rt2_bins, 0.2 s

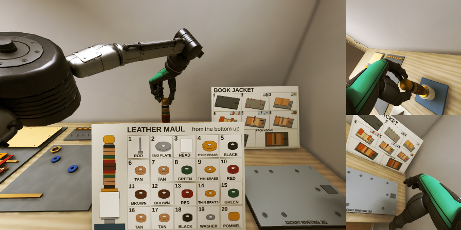R 379 -425 251, 0 0 -100, 97 -26 0, 96, tips 15 -12 123, 21 106 124, 4 106 125, -13 107 122, -28 104 102. L 643 72 258, 0 0 -100, -58 -82 0, 30, tips 15 -24 124, 24 -69 125, 6 -69 125, -10 -40 65, -22 -39 58. Base. Camera 158 6 464, 87 6 -49, 7 -100 -1

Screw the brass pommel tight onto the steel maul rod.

0 128 128 128 128 128 128 0 128 128 128 128 128 128 128 128 128 128 128 128 128 128 128 127 127 128 128 128 128 198 128 125 128 128 132 128 128 131 128 128 128 129 129 128 129 128 128 128
